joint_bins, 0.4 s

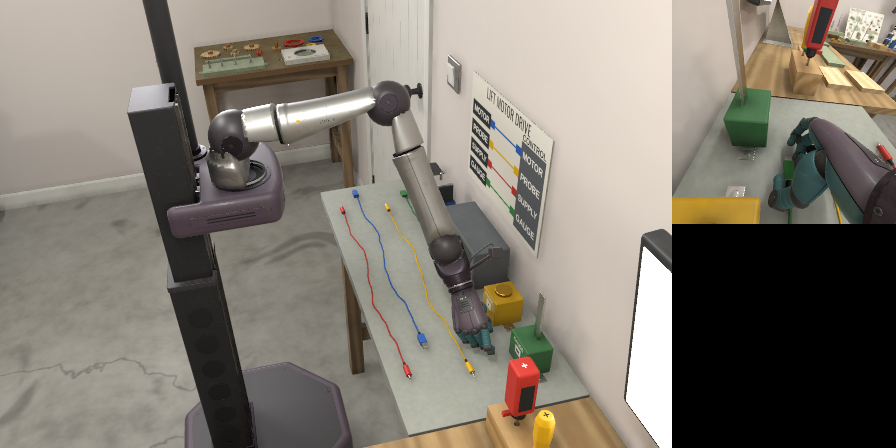R joints 9 82 -26 79 98 -15 9, 556 -356 13, 43 -14 -89, -31 -95 0, 29, tips 16 17 107, 16 78 107, 6 43 74, -10 40 66, -22 39 60. Torso joints 828. Base. Camera 83 -1287 1044, 12 82 -56, 98 -19 -7

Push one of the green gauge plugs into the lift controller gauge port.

129 128 132 132 134 121 130 77 128 128 128 128 128 128 128 128 128 128 128 128 128 128 128 128 128 128 128
